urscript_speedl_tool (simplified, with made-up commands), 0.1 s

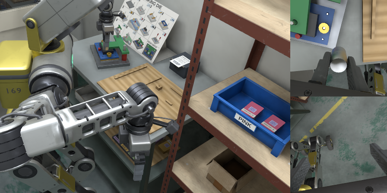R 35 669 532, 0 100 0, 16 0 -99, 110. L -118 823 1366, 0 100 0, 33 0 -94, 29. Base. Camera 985, 6 65 76, 100 -10 0

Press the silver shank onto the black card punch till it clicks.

right: speedl(in_tool([0.000, 0.000, 0.000, 0.00, 0.00, 0.00]), a=5)
right: rq_move(0)
left: speedl(in_tool([0.060, -0.216, -0.015, 0.01, 0.01, 0.03]), a=5)
left: rq_move(255)
set_base([0.000, 0.000, 0.00])
